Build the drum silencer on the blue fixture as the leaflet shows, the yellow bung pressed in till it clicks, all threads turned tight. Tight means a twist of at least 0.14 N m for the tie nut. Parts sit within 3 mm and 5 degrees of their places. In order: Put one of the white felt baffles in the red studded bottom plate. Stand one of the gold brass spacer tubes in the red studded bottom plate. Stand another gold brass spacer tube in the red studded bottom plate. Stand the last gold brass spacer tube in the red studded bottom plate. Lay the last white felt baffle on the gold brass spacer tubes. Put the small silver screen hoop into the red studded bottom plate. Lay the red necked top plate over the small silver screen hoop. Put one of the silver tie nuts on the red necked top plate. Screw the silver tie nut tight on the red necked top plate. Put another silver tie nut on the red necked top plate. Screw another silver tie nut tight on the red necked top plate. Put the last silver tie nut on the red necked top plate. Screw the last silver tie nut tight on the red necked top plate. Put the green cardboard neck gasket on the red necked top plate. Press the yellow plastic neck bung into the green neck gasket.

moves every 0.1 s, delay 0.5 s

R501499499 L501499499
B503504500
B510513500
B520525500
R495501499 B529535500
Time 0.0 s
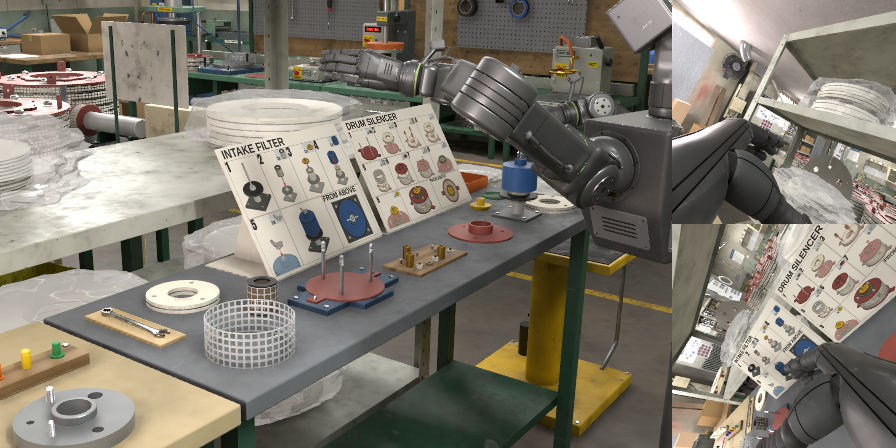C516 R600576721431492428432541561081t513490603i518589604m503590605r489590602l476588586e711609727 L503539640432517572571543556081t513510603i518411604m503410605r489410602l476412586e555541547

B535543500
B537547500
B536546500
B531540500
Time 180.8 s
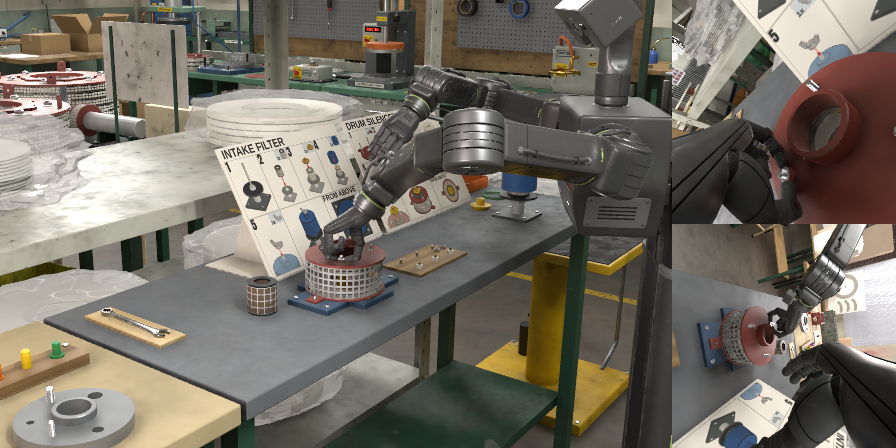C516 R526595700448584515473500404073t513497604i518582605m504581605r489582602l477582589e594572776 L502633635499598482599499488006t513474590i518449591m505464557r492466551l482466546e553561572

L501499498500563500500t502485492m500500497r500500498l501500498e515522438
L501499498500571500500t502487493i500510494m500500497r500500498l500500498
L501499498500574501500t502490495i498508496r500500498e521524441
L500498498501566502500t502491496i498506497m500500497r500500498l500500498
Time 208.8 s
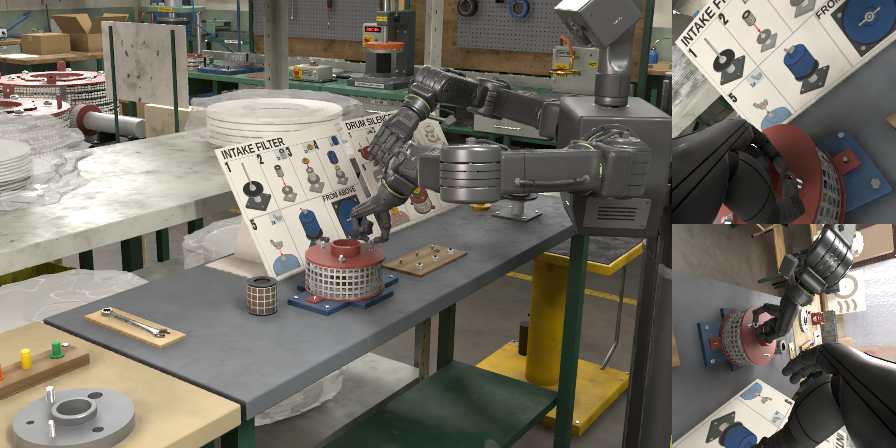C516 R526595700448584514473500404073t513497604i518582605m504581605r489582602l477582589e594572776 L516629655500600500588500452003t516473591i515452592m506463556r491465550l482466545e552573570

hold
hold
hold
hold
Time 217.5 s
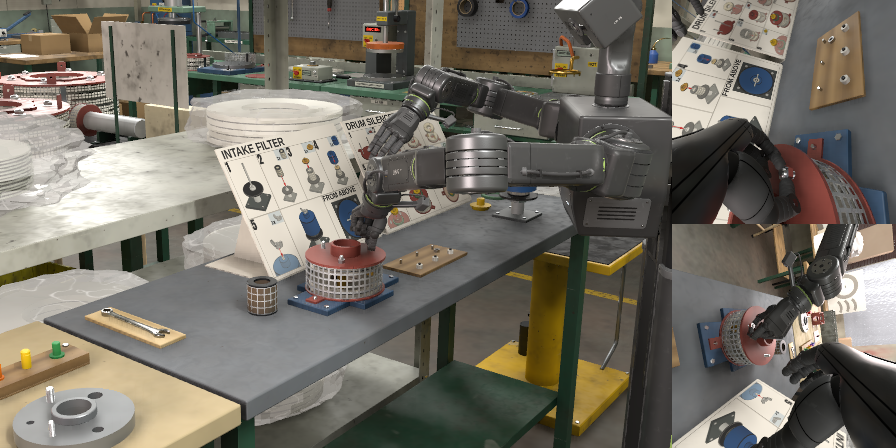C516 R526595700448584514473500404073t513497604i518582605m504581605r489582602l477582589e594572776 L516632654482598495518499402003t513471590i515447591m505464556r492466551l482467546e554568567

L500498500500508502500t503482490i503516491m500500497r500500497l501500498
L500499500500537501500t503481489l501500498e509496481
L501499499500556500500i502513493m500500497r500500498l501499498
L501500499500565500500t503484491i502511494r500500498l500500498
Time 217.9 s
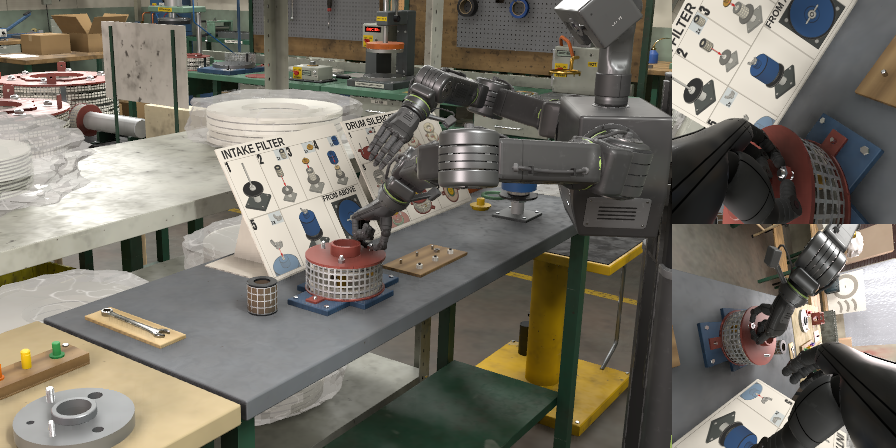C516 R526595700448584514473500404073t513497604i518582605m504581605r489582602l477582589e594572776 L517632654490598485576498435005t514472590i515446591m505464560r492466553l482467548e552568572

L500499499501566500500t503486492i501510495m500500497r500500498l500500498
L499499500502564501500t503488493i500510495r500500498l500500498
L499498501503548501500t502493496i501507497m500500499l500500499e500524494
L499498501503514502500t500499500i501502500m500500501r500500501l500500501
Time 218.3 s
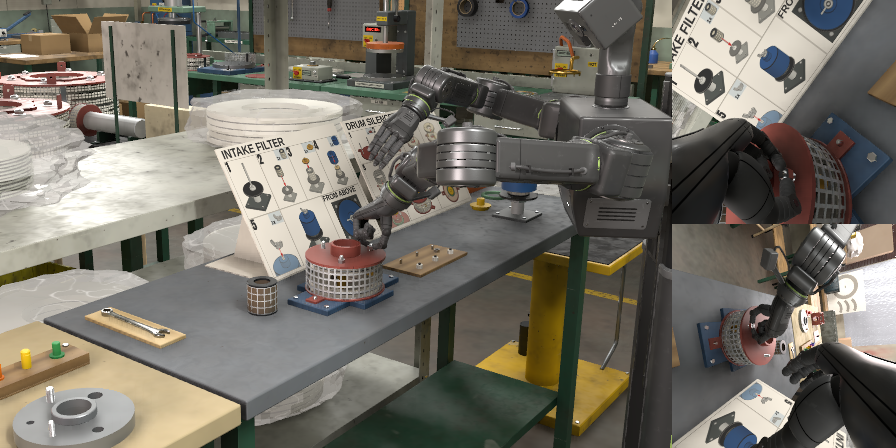C516 R526595700448584514473500404073t513497604i518582605m504581605r489582602l477582589e594572776 L517632654488598486573499432002t514471590i515449590m505464558r492466552l482467547e551567574

L501499500502480501500t500501500i501500500m500500502e501501498
L502499500500453500500t499502500i500498500e499498502
L502499501500437500500t499502500i500498500
L501498501501429501500
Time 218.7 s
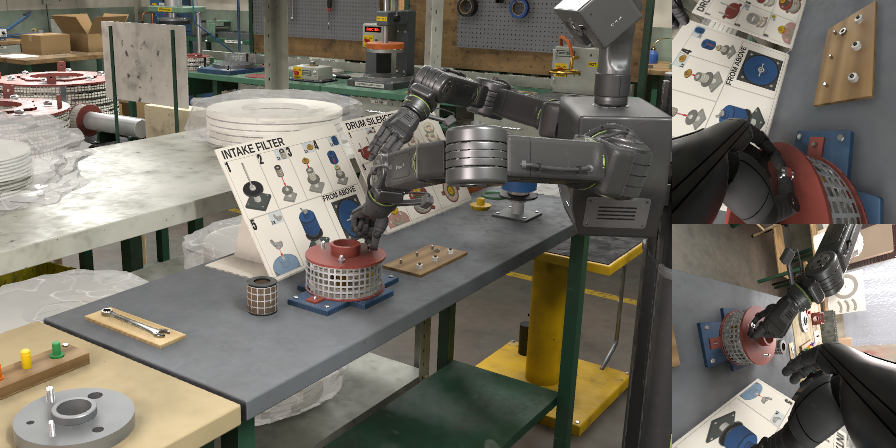C516 R526595700448584514473500404073t513497604i518582605m504581605r489582602l477582589e594572776 L516632654482598495514497401001t514469590i515448591m505464555r492466549l482467545e554566568

L499497501502428503500t501500500i499499501m500500506r500500505l500501504e484503533
L499496501502445504500t502495498i500504499m500500505r500500504
L499497501502469503500t503489494i501511495m500499501r499499501l500500501
L500498501501504502500t503482490i503516491m500500497r500500498l501499498
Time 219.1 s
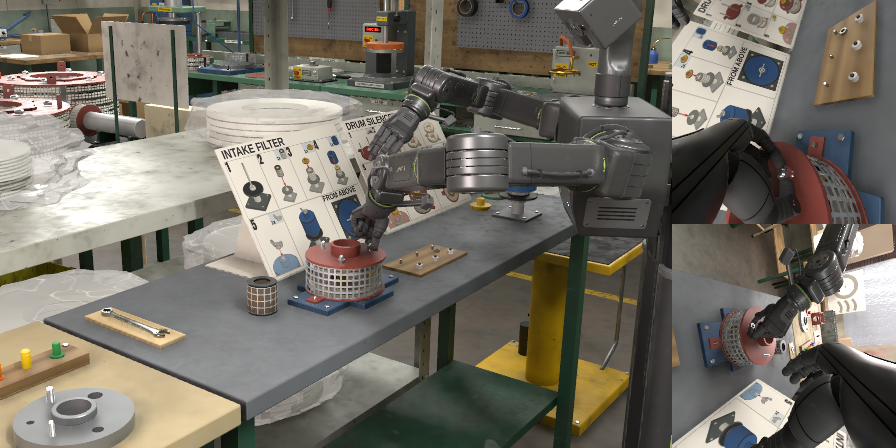C516 R526595700448584514473500404073t513497604i518582605m504581605r489582602l477582589e594572776 L517632654483598492529497404004t513471590i515446591m505464557r492466551l482467546e554568567

L500499501500534501500t503481489i503514492e509496481
L501499500500555500500t503482490m500500497r500500498l501499498
L501499500500565500500t503484491i502511494r500500498l500500498
L500499500501566500500t503486492i502510495m500500497r500500498l500500498
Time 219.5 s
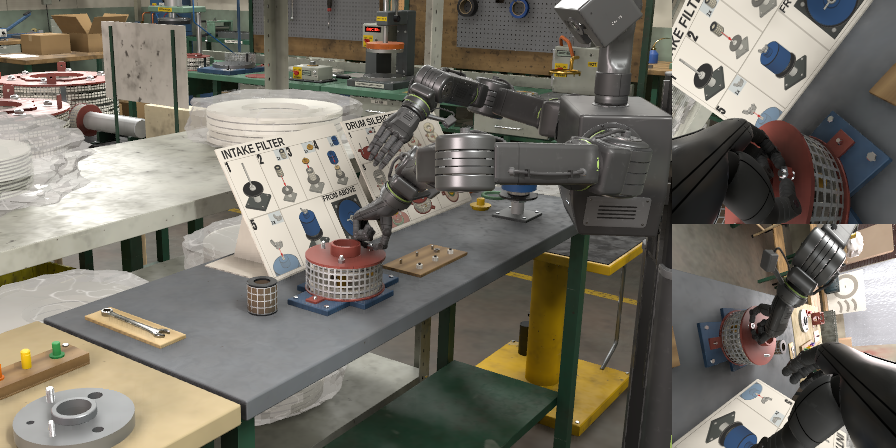C516 R526595700448584514473500404073t513497604i518582605m504581605r489582602l477582589e594572776 L517632654490598484583499444003t514471590i515447591m505464561r492466554l482468549e551570574

L499499500501565501500t503488493i502510495r500500498l500500498
L499498501503557501500t504490494i502509495m500500498r500500498e499526497
L500498501503540501500t503490495i501509496m500499498r500499498l500499498
hold
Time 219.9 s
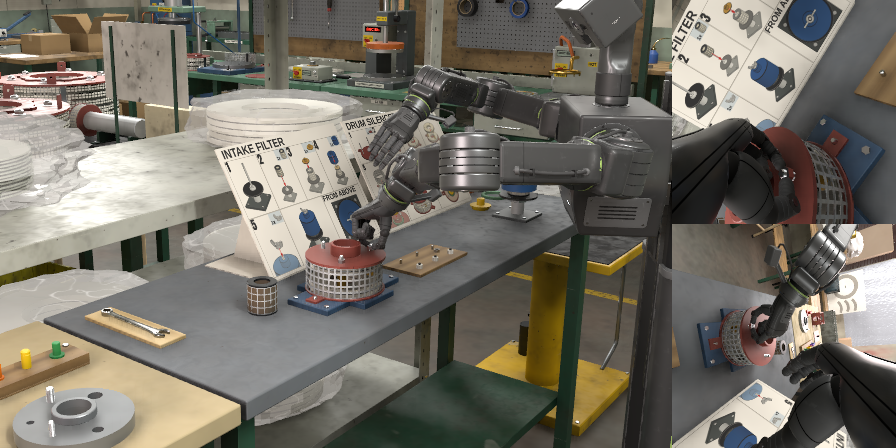C516 R526595699448584514473500404073t513497604i518582605m504581605r489582602l477582589e594572776 L517632654487598486568499427002t513470590i515449590m505464558r492466552l483467547e552569571

Lt502491495i501507496
Li501506497m500499499r499499499l500499499
Lt502493496
Li501505498
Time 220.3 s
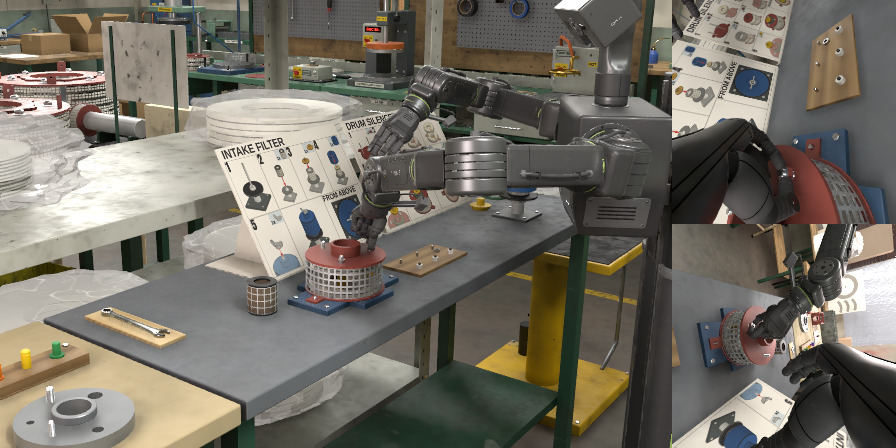C516 R526595700448584514473500404073t513497604i518582605m504581605r489582602l477582589e594572776 L516632654481598497501498400001t514470590i515448591m505464555r492466549l482466544e554570567

Lr500499499
Lt501496498i501503499r500499500
Lt500499500i500501500r500500501
Lt500501500i500499500r500501500
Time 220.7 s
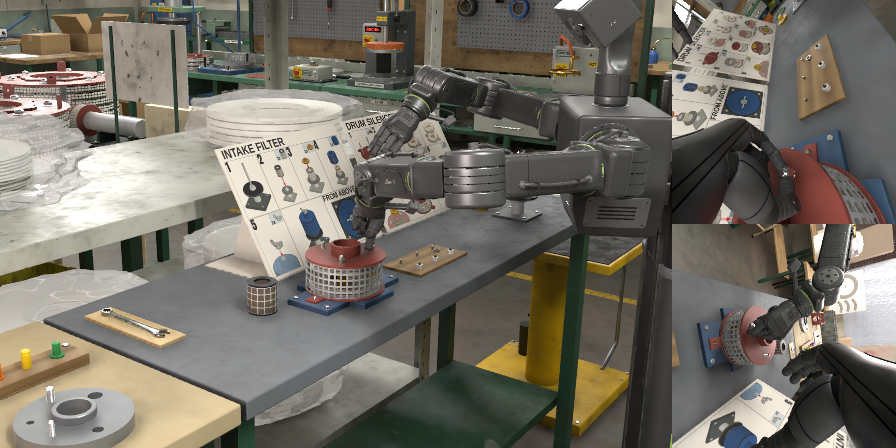C516 R526595700448584514473500404073t513497604i518582605m504581605r489582602l477582589e594572776 L516632655481598502488500401002t514470590i515448591m505462553r492465548l482465543e554574567

L501499500t500501500i500498500
Lt500502499
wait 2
Lt500502500m500501502r500500501l500501501
L501499500500493500500i499500500m500500505r500501505l500501502
L501500499500475500500t500502500m500500505l501502505
L502500499499457500500i500499500m500500505l500501503e502484499
L503500499500442500500m500501504r500500502e500492501
L503498501501433501500t501501501m500501504r500500502l500500501
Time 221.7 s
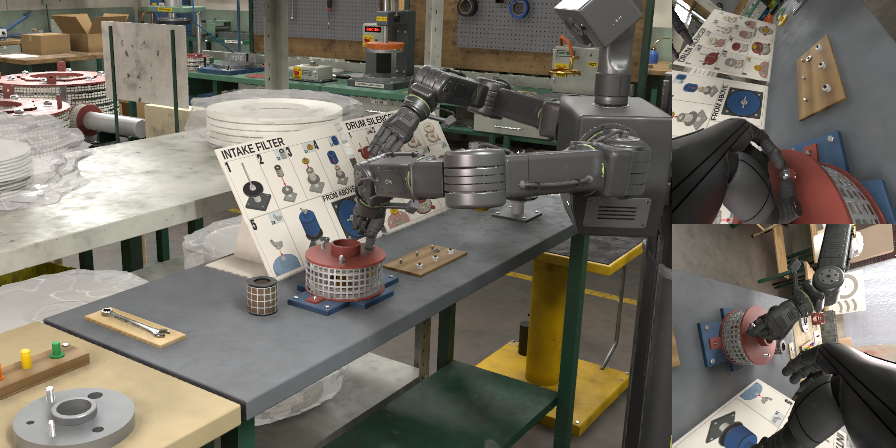C516 R526595700448584514473500404073t513497604i518582605m504581605r489582602l477582589e594572776 L516631655481598502488500401007t514473590i515446591m505462553r492465547l482465542e554574567

L501497502502427502500
L499497502502428503500t501498500r500500503l501501504e484502532
L499497502502446503500t500497499i500502499r500500502l501500503
L500497501501472503500t501489495i501510496m500500498r500500499l500500501
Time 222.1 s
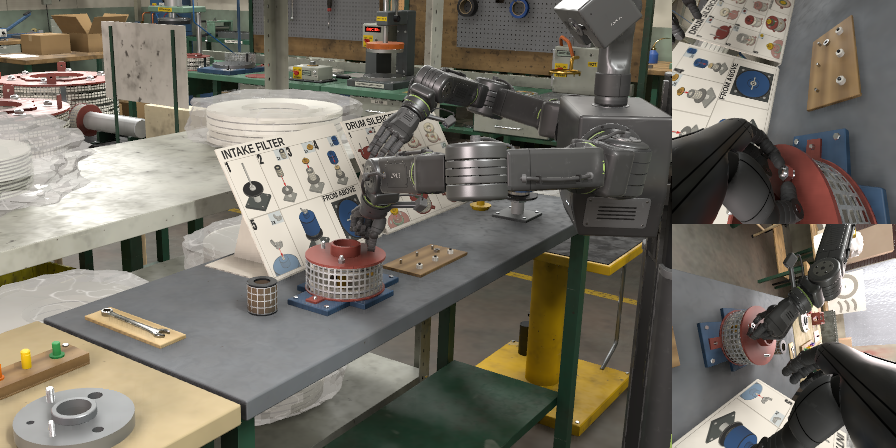C516 R526595700448584514473500404073t513497604i518582605m504581605r489582602l477582589e594572776 L516632654482598495514498401008t514475590i515446591m505463559r492466552l482467546e554571567

L500498500500508502500t502482491i503517491m500500497l500500498
L501499499500537501500t500504501i500501502m500500501r500500501l500500501e510496479
L501499499500557500500t501495497i501505498m500500501r500500501l500500501
L501500499500567500500t502486492i503513493m500500499r500499498l500499499
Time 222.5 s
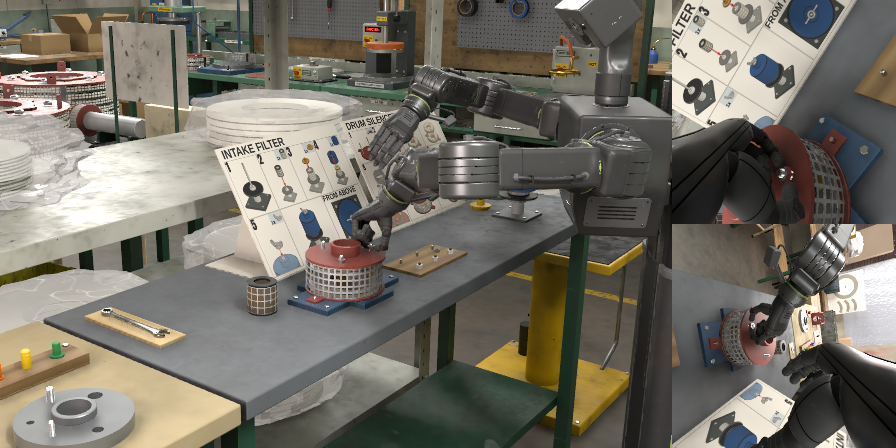C516 R526595700448584514473500404073t513497604i518582605m504581605r489582602l477582589e594572776 L517632654490598485576498435008t515475590i515445591m505463562r492466555l482467549e552572571

L500499499501569500500t502481489i504518488m500500497r500500497l501500498
L499498499502567501500t502484491i504516490m500500498r500500498
L499498499503542501500t501493496i502508496m500501500r500500501
L499498499503506501500t500501500i500501500m500500502l499500501
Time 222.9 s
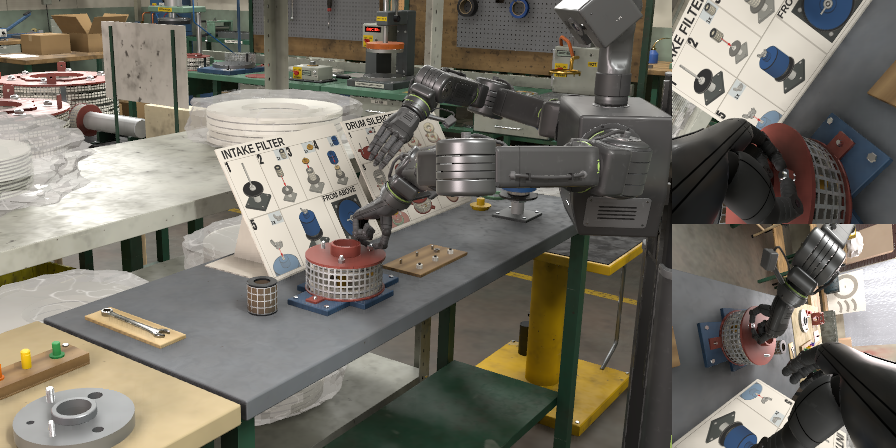C516 R526595700448584514473500404073t513497604i518582605m504581605r489582602l477582589e594572776 L517632654488598486573499431003t515472590i515449591m505464561r492466555l482467549e551571573

L500499499502471501500t500502500i500499500e501491500
L502500499500447500500t499503500i499498500r500500501
L502499500501434501500
L501498501502428502500t500501500
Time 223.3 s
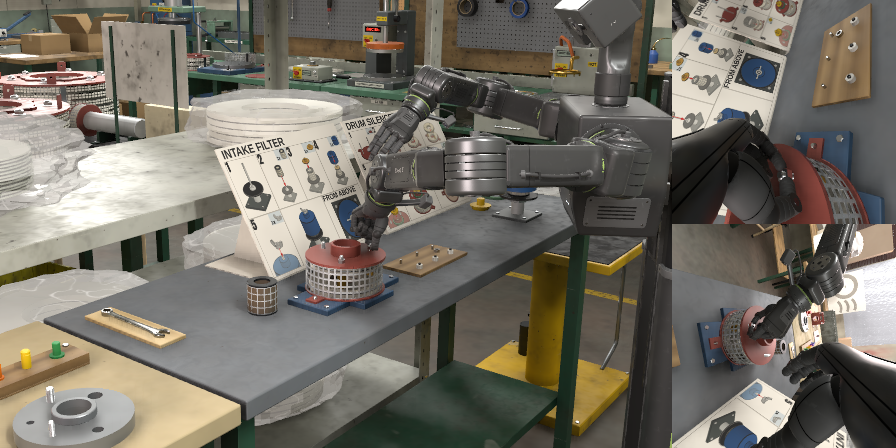C516 R526595700448584514473500404073t513497604i518582605m504581605r489582602l477582589e594572776 L517632655483598493519497402002t515471589i515449591m505463559r492466552l483467548e554570567

L499497502502432503500t500500501m500500502r500500501l501500501e484503534
L499497501502451503500t501493498i501507497m500500501r499500500l501500500
L500497500501479502500t502485493i503515492m500500498r500500498l501500498
L501498500501514501500t503479488i504518489e504497492
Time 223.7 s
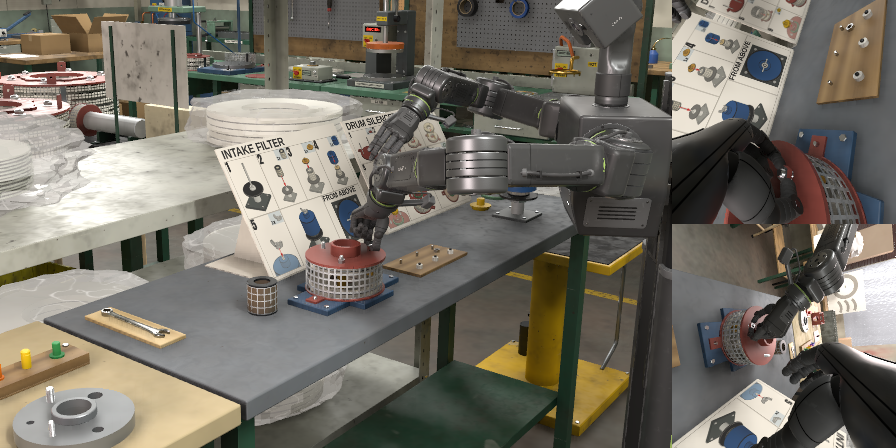C516 R526595700448584514473500404073t513497604i518582605m504581605r489582602l477582589e594572776 L517632654484598491534497406005t515473589i515447591m506464561r492466554l482467549e554569567

L501499500500542501500t502481489i503515491m500500497r500500498
L501499499500559500500t502485492i502512494m500500497r500500498l501500498
L501499499500565500500t502487492i502511494r500500498
L501499499501566500500t503488493i500511494m500500497r500500498l500500498
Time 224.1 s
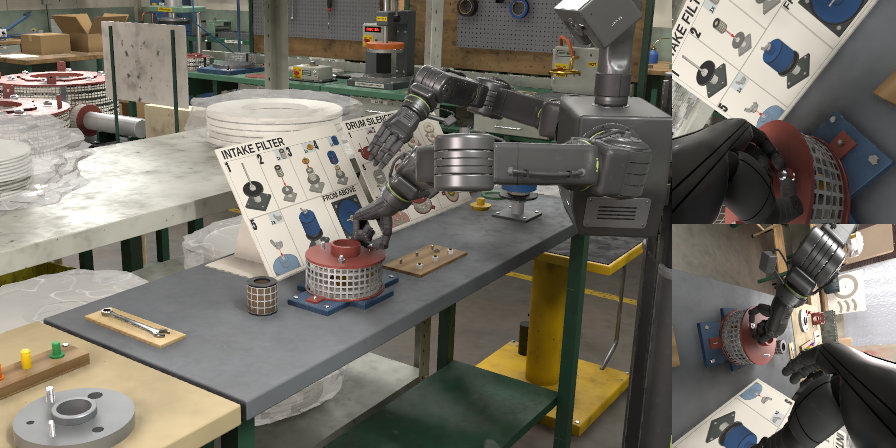C516 R526595700448584514473500404073t513497604i518582605m504581605r489582602l477582589e594572776 L517632654491598484584499446003t515472590i515449590m506464562r491466554l482467549e550570574

L499498500502564501500t503491495i498510495
L499498500503540501500t502495498i502505498m500500499e500519496
L499499500503503501500t499500500i504501500m500500502r500500501l500500501
L501500500502468501500t498501500i503500500m500500502e501501498
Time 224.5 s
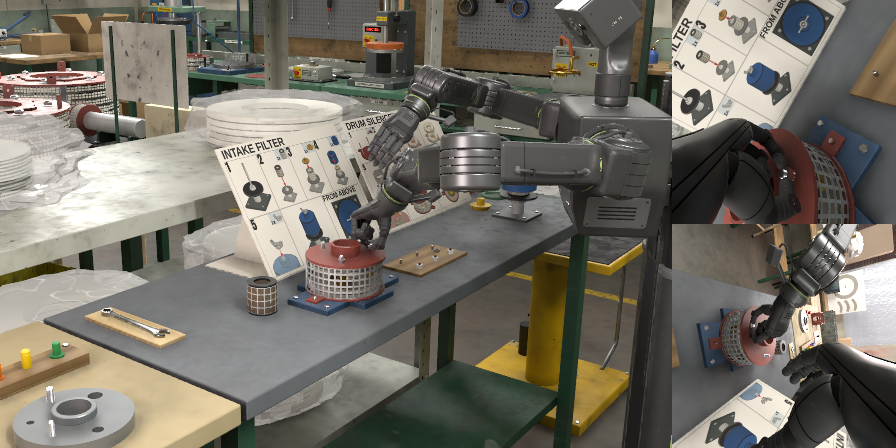C516 R526595700448584514473500404073t513497604i518582605m504581605r489582602l477582589e594572776 L516632654486598488557498418001t513470590i519449591m506463558r492466552l483467546e552569570

L502500500500445500500t499502500i502499500
L502499500501433501500t500503500i501498500
L500497501501427502500
L499496501502433503500t502499500i496500500m500500505r500500504l500500504e485502531
